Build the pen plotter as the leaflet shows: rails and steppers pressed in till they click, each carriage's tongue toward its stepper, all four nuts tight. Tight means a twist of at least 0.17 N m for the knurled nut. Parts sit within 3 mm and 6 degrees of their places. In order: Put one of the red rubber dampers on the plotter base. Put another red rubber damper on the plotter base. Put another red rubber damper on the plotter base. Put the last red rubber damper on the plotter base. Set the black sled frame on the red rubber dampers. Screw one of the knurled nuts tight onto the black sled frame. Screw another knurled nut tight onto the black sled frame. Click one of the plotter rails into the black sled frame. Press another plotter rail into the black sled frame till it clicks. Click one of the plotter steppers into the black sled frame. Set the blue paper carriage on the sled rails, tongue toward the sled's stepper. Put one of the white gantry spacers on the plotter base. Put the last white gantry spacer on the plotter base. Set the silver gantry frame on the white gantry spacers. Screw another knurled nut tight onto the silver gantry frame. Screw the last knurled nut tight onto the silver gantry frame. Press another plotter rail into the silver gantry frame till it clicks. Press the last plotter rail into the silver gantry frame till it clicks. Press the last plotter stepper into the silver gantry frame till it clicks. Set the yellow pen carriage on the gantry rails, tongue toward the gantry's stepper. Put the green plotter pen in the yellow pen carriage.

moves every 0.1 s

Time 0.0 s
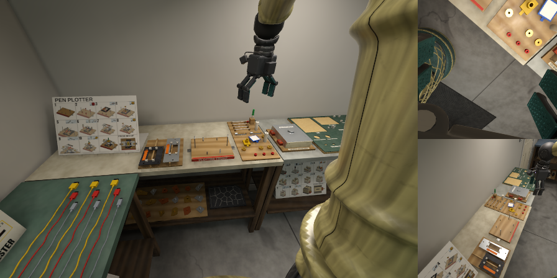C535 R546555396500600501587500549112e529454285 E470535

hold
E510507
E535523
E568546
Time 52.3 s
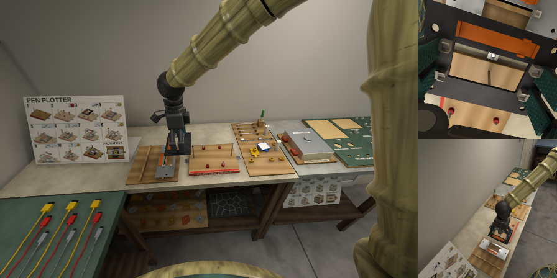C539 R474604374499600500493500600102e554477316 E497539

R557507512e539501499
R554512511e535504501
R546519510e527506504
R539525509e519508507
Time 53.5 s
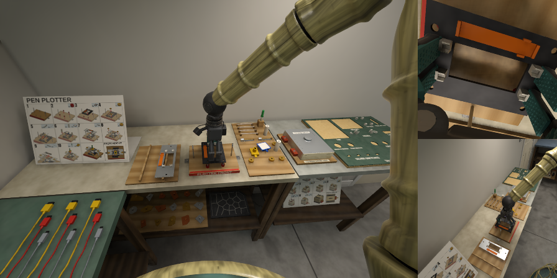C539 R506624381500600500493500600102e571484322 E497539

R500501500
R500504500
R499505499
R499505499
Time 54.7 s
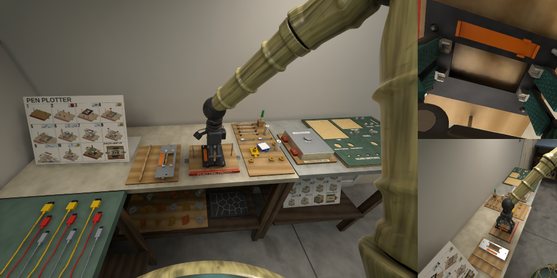C539 R506629381500600500493500600102e569486325 E497539

hold
hold
R500501500500500500514
hold
hold
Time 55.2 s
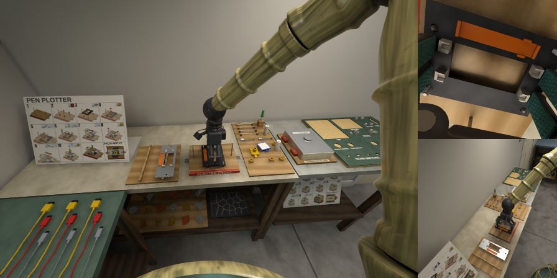C539 R506629381500600500493500600112e569486325 E497539

hold
R500495500
R500489500
R500485500
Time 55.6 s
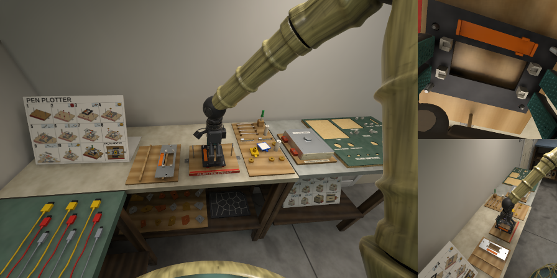C539 R506627381500600500493500600112e570485324 E497539

R499485499
R499489499
hold
hold
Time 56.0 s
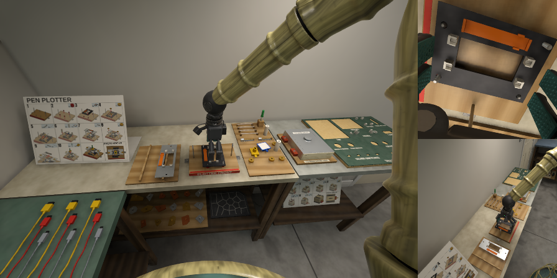C539 R506622381500600500493500600112e571483322 E497539

hold
hold
R500493500500498500460
R502485500500495500460
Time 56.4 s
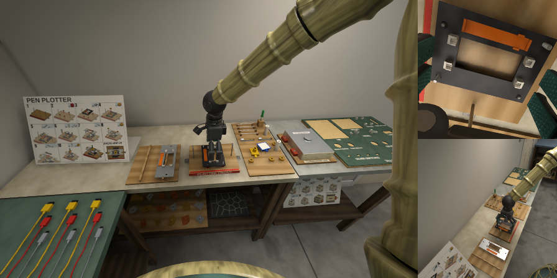C539 R506622381500600500492500600112e572483321 E497539

R511474499500490500460
R522467497500485500460
R537468495500480500460e554498480
R549478493500477500474e562505480
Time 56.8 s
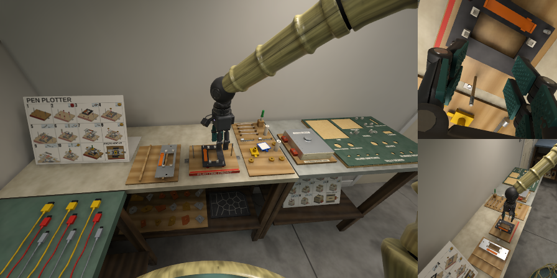C539 R515609380500600501471499596047e588481315 E497539

R551489493500477500500e559510482
R547498493500479499500e552513485
R547504493500480499500e549515486
R549508493499481499500
